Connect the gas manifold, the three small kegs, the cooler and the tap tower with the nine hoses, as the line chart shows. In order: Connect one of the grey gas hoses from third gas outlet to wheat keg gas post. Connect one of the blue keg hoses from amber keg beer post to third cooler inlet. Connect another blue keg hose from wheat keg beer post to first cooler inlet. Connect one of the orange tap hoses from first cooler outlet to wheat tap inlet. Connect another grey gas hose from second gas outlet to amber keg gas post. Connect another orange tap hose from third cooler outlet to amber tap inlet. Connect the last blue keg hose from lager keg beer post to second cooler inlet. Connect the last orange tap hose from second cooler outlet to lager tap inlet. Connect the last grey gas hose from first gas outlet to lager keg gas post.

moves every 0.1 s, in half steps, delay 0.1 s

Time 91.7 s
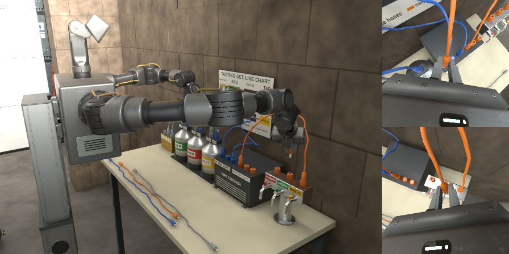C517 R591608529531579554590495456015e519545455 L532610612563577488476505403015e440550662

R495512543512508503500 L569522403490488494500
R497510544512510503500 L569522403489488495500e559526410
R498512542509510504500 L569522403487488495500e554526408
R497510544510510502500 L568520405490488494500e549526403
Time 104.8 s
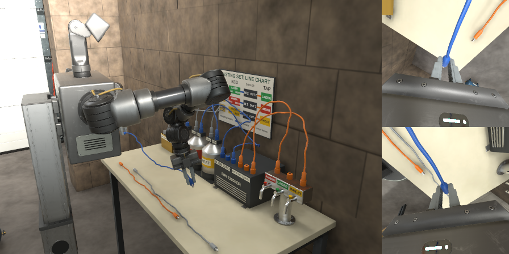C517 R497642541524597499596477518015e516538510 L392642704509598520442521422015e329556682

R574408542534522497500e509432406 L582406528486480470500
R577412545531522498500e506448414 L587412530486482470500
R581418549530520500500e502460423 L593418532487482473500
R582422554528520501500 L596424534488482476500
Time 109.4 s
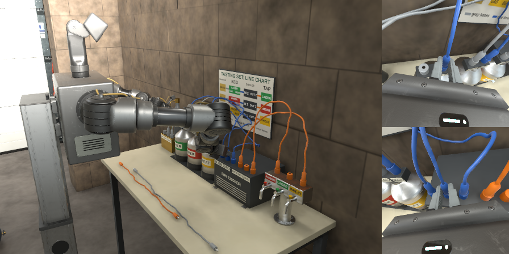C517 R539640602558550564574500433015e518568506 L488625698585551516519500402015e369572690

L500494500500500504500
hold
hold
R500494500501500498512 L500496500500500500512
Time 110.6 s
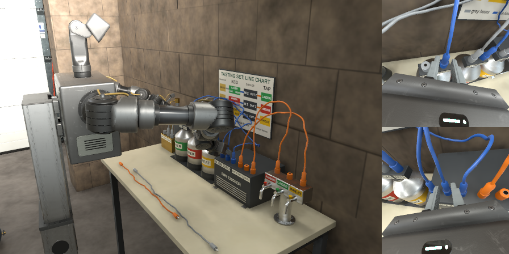C517 R535637599555556562576497435027e520563503 L483623696581557515516503401027e365568691

R446496452471482501500e501460492 L422508478511516526500
R447508456466480503500e502462505 L422524478513520531500
R448518459464478504500e498466514 L425536477512522533500
R449520461462476504500e493462523 L427538478514522534500
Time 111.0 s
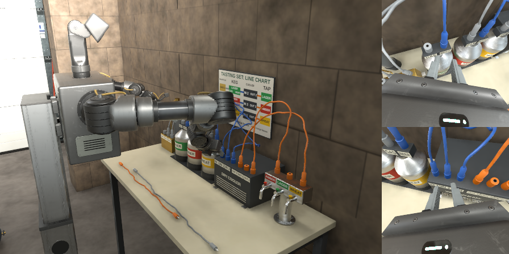C517 R526637591548567557583487446027e520557501 L469625693572568511505512401027e359565690

R448520459462476504500 L425538477514520534500
R446518458462478504500 L424534479514520534500
R447520456462478504500 L420536478513520536500
R448518459462478502500 L422536478514522534500
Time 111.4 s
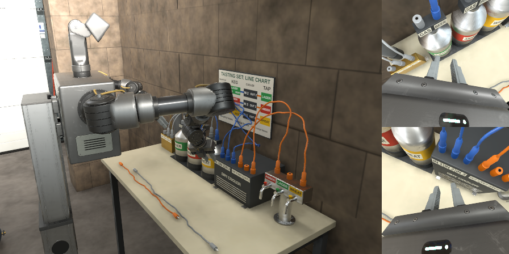C517 R516641583538581545591478464027e519550506 L455632688557582509487520403027e355562690

R449522457462478504500e483474541 L424540479514520534500
R447526456462478504500e481480546 L422542480514520534500
R447532456462478504500e479492550 L422544480514520534500
R446538454462476504500e478502552 L420546480514520534500
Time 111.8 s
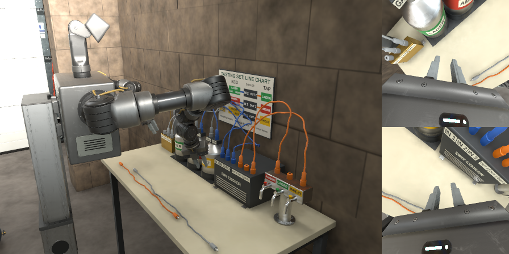C517 R506645574531591529595473485027e516546514 L439640684539592511469524408027e354562690

R446542454462476504500e475506555 L419550477513522536500
R448540454464478502500 L420548480514520534500
R448540454464478502500 L422548480514520534500
R448538454464478502500 L422546480514520534500e526512504
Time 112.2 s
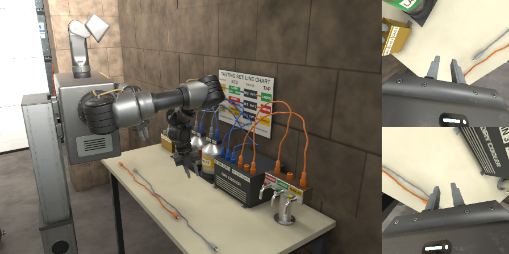C517 R494654564525596507596474510027e510548527 L421650680516597517449523417027e357564690

R448538454464478504500 L420546480514520534500
R448538454462478504500 L422546480514520534500e537516505
R448538452462478502500 L420546480514520534500e546516504
R449536455464478502500 L422546480514520534500e559516503
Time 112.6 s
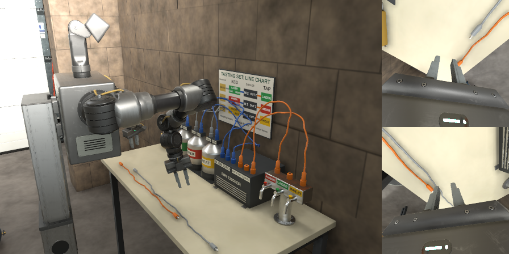C517 R483662555524596487593481530027e503555538 L406660676497597525433517428027e364567691

R451538456464478502500 L421546482514520534500e572518500
R455542457464478502500 L429548483514520534500e586524497
R464550466464478502500 L444554488513520531500e602530488
R476554475468480504500 L460558492512518529500e610536481
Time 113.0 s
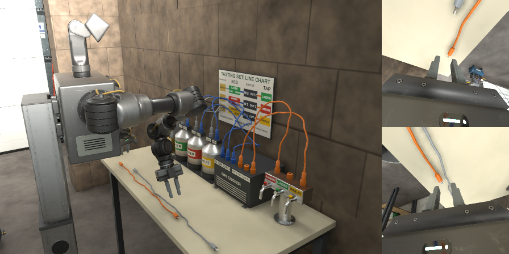C517 R474670547526591468588492547027e493565548 L391670673480591536421507439027e380572690

R490546487475484503500 L479548498510512524500e597530480
R496534494484490502500e475544513 L491534501506508516500e571522480
R499518497e488528504 L498518499503504508500e541510489
R499506497498498499500e499514497
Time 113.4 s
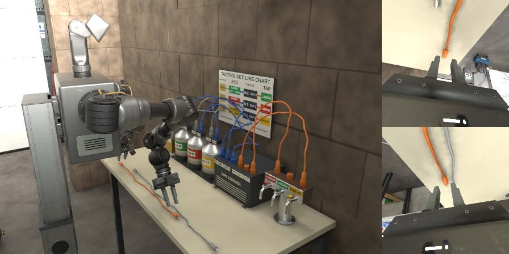C517 R473677545527587458584500554027e488572551 L389677673473587542417501445027e393576687

Re501504498
hold
hold
R502508494 L498506506
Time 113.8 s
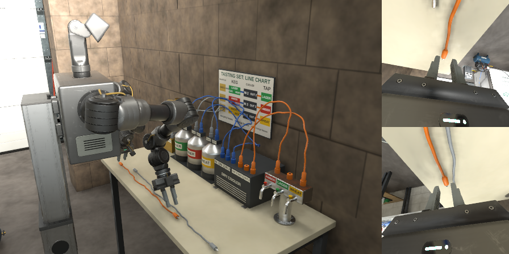C517 R473678545528587458583500555027e488574551 L389677673473587542416500445027e395577686

R505518489 L493518512
R508530482 L489530517
R508534482500498500500 L487536521
R508532482e508534482 L490532520
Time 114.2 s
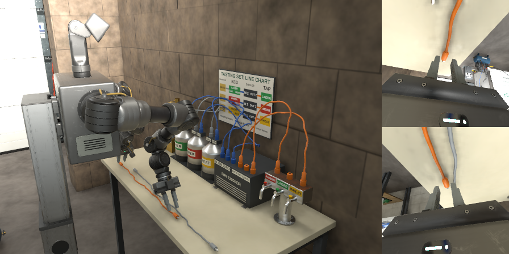C517 R474682543528587458584500555027e488576550 L387681675472586542417500445027e393578687

R505526487e508532482 L492526514
R506518490e510526482 L494518508e476514501
R506514492e504516491 L496514505e476514501
R502508494 L496508505e480510500
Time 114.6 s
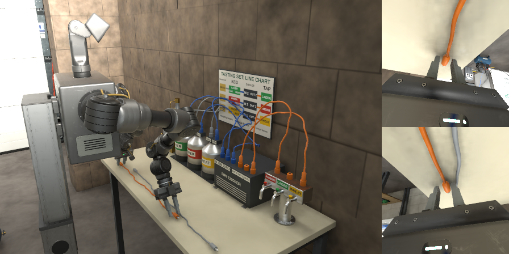C517 R475686540528587459583500556027e490582547 L386686678472586542417500445027e389580687

R501504498
hold
R501500498500500500473 L500500500500502500473
hold
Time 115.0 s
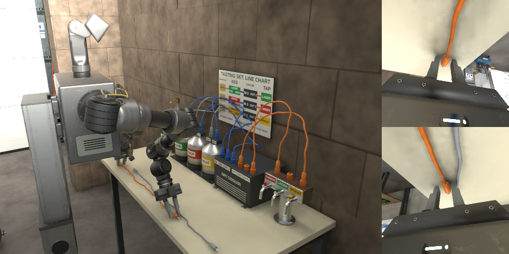C517 R476687540528587459583500556027e490583546 L385687679473587542416500445027e386582687

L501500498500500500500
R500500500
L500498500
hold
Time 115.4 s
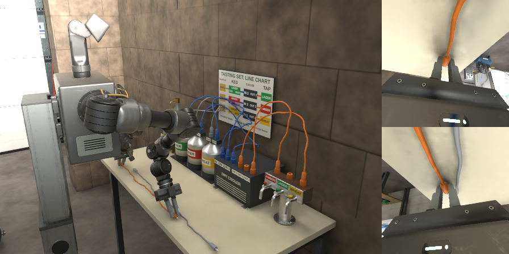C517 R476687540528587459583500556015e490583546 L385687678473587542416500445015e386582687

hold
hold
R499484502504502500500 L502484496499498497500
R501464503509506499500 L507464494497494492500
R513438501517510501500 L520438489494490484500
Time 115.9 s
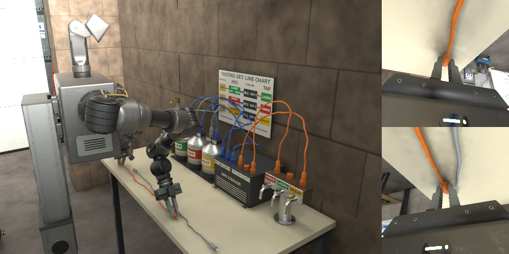C517 R476684540528588461584498554015e492581545 L386684678474588541417501444015e384579688

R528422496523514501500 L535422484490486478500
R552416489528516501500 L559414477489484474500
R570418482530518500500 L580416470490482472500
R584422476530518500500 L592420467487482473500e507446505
